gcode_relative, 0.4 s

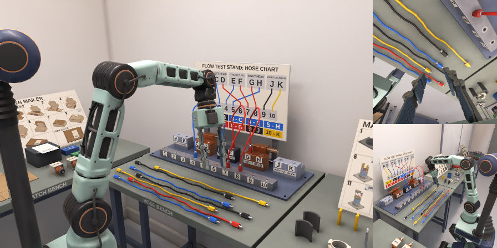R 447 -117 139, -17 -29 -94, 84 -54 1, 47. Base. Camera -340 -709 572, 71 64 -29, 66 -75 -4

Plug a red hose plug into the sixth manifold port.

G91 G1 X-61.0 Y-84.4 Z-27.0 A-13.9 B8.5 C16.6 S46.6
